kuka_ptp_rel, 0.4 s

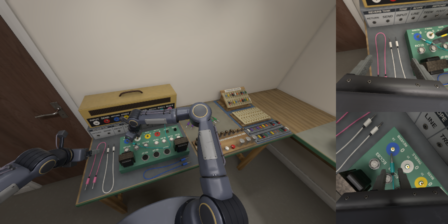R joints 2 64 53 82 -68 62 13, 530 74 118, 17 24 -95, 81 -58 0, 28. L joints 92 32 98 123 -68 40 24, 449 288 203, 58 -15 -80, -23 -97 1, 95. Torso joints 524. Base. Head -16 41. Camera 54 -22 726, 72 -21 -66, -28 -96 0

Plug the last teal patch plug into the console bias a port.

R: PTP_REL {A1 8.48, A2 -0.47, A3 1.43, A4 9.95, A5 -7.95, A6 -17.22, A7 0.78}
